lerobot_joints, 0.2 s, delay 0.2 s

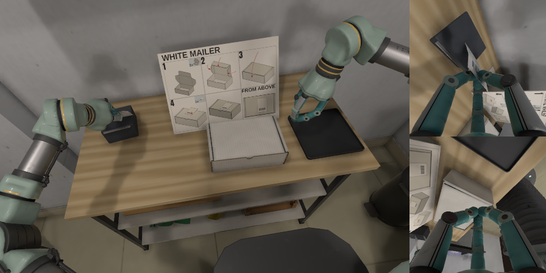R joints 106 38 -92 85 -98 108 16, 529 -166 168, -8 29 -95, -100 2 9, 0, tips 0 -7 147, 7 4 147, -6 4 147. L joints 92 61 -79 84 -119 71 8, 667 407 163, 66 -14 -73, 75 9 66, 0, tips 0 9 146, 5 -2 145, -6 -3 146. Torso joints 294. Base. Camera 118 131 695, 60 -2 -80, -14 -99 -8
{"right_j1.pos": 105.6, "right_j2.pos": 37.8, "right_j3.pos": -92.4, "right_j4.pos": 84.8, "right_j5.pos": -98.3, "right_j6.pos": 107.9, "right_j7.pos": 16.0, "right_grip.pos": 0, "right_thumb_x.pos": 0.0, "right_thumb_y.pos": -6.9, "right_thumb_z.pos": 146.6, "right_index_x.pos": 6.7, "right_index_y.pos": 4.3, "right_index_z.pos": 146.7, "right_middle_x.pos": -6.4, "right_middle_y.pos": 4.4, "right_middle_z.pos": 146.9, "left_j1.pos": 91.9, "left_j2.pos": 60.7, "left_j3.pos": -79.3, "left_j4.pos": 84.4, "left_j5.pos": -119.3, "left_j6.pos": 71.0, "left_j7.pos": 7.7, "left_grip.pos": 0, "left_thumb_x.pos": 0.0, "left_thumb_y.pos": 9.0, "left_thumb_z.pos": 146.2, "left_index_x.pos": 5.3, "left_index_y.pos": -2.3, "left_index_z.pos": 145.4, "left_middle_x.pos": -5.5, "left_middle_y.pos": -2.9, "left_middle_z.pos": 146.0, "t1.pos": 293.8, "forward.pos": 0.0, "left.pos": 0.0, "turn_left.pos": 0.0}

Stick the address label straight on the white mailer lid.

{"right_j1.pos": 105.6, "right_j2.pos": 37.8, "right_j3.pos": -92.3, "right_j4.pos": 84.8, "right_j5.pos": -98.2, "right_j6.pos": 107.9, "right_j7.pos": 16.0, "right_grip.pos": 0, "right_thumb_x.pos": 0.0, "right_thumb_y.pos": -3.4, "right_thumb_z.pos": 145.1, "right_index_x.pos": 1.8, "right_index_y.pos": 1.4, "right_index_z.pos": 143.9, "right_middle_x.pos": -1.5, "right_middle_y.pos": 1.6, "right_middle_z.pos": 144.2, "left_j1.pos": 97.4, "left_j2.pos": 55.8, "left_j3.pos": -80.9, "left_j4.pos": 97.0, "left_j5.pos": -123.3, "left_j6.pos": 83.8, "left_j7.pos": 18.1, "left_grip.pos": 1, "left_thumb_x.pos": 0.0, "left_thumb_y.pos": -4.1, "left_thumb_z.pos": 139.0, "left_index_x.pos": -9.4, "left_index_y.pos": 5.4, "left_index_z.pos": 135.3, "left_middle_x.pos": 10.6, "left_middle_y.pos": 5.7, "left_middle_z.pos": 134.6, "t1.pos": 293.8, "forward.pos": 0.0, "left.pos": 0.1, "turn_left.pos": 0.0}
